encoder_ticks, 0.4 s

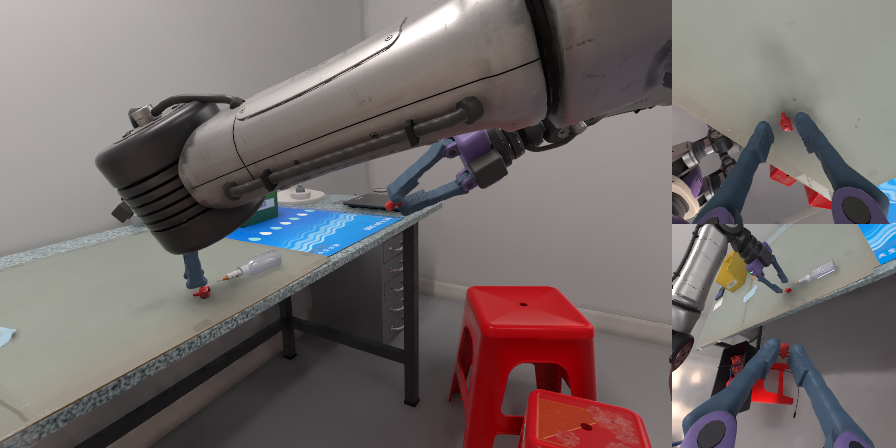R joints 87 -9 -97 92 -138 36 111, 386 296 168, 26 82 -51, 38 -57 -72, 12. L joints 54 57 -40 56 66 -95 -86, 526 597 45, 0 -4 -100, 97 25 -1, 29. Torso joints 150. Camera -107 471 272, 95 -16 -25, -18 -98 -5
3034,1949,940,3092,481,2456,3314,12,2667,2694,1598,2682,2797,968,1068,29,150

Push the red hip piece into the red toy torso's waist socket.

3033,1949,940,3092,481,2456,3314,0,2652,2681,1596,2666,2793,992,1064,25,150
